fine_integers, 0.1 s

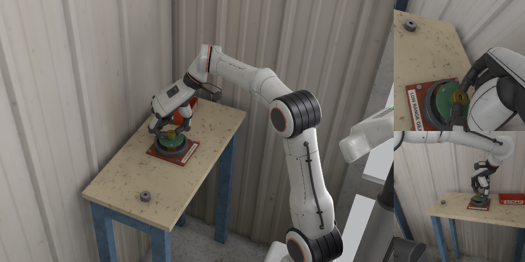R 599 -231 800, 1 -2 -100, 71 70 -1, 11, tips 25 44 154, 25 89 155, 9 64 89, -14 60 79, -31 59 72. Camera 17 874 1880, 31 -70 -65, -91 -42 2
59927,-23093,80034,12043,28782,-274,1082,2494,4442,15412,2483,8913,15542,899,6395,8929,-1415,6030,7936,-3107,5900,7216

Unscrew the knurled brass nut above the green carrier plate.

60016,-22842,80024,6308,30736,-133,0,2731,6561,14467,2897,6970,14616,901,6398,8919,-1432,5994,7943,-3026,5866,7288
